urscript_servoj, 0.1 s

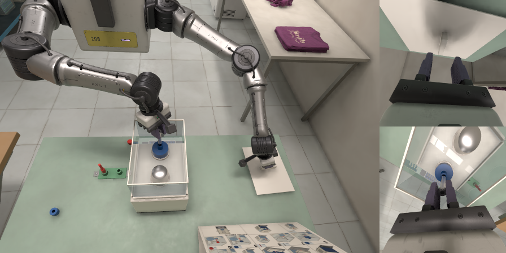R joints 97 -11 -97 69 92 -74 -145, 516 206 316, 15 15 -98, 71 -70 0, 16. L joints 80 57 -118 55 75 -60 105, 527 676 96, -4 47 -88, -100 -6 1, 42. Torso joints 315. Base. Camera 894 244 877, -58 10 -81, 6 99 8
servoj([1.6894, -0.1921, -1.7006, 1.2087, 1.6108, -1.2983, -2.5223]) # right
rq_move(211) # right
servoj([1.3897, 0.9960, -2.0673, 0.9560, 1.3173, -1.0504, 1.8299]) # left
rq_move(141) # left
set_torso([0.315])
set_base([0.000, 0.000, 0.0000])

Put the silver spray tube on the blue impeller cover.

servoj([1.6830, -0.1925, -1.7040, 1.2090, 1.6053, -1.2941, -2.5208]) # right
rq_move(255) # right
